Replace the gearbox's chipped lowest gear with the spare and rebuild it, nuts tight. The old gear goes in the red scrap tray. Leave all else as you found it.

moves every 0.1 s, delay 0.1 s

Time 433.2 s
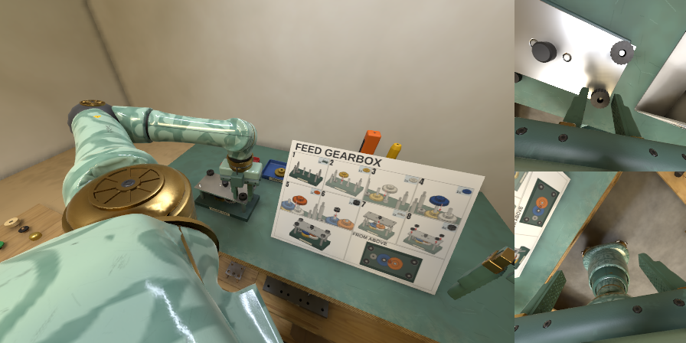C538 R572568258500600499546499411110e594508190 L488605351500600500594500467036e417537341 E562539

L500499500500558500500
L499499500500554501500e501506500
L499500500500537501500
L500500499500519500465
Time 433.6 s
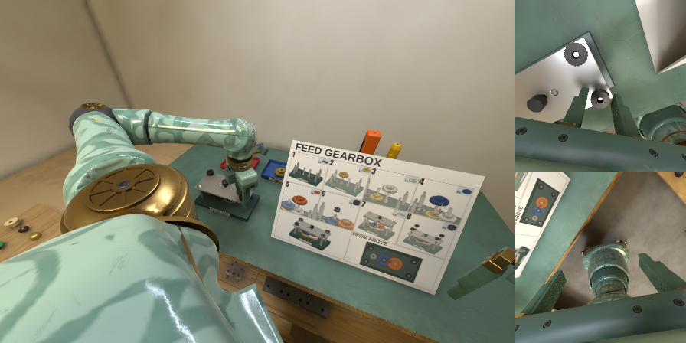C538 R572568258500600499546499411110e594508190 L488605351500600500541500409036e417538340 E562539

hold
L500499500500501500500
hold
hold
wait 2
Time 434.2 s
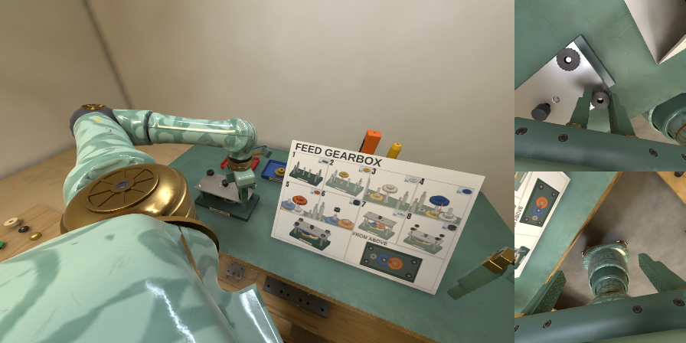C538 R572568258500600499546499411110e594508190 L488605351500600500531500405026e417539340 E562539

L500499499
hold
L500498499
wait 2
L500498499500476499500
L500498499500451499500
L500498499500442500500e501497501
L500498499500442500500
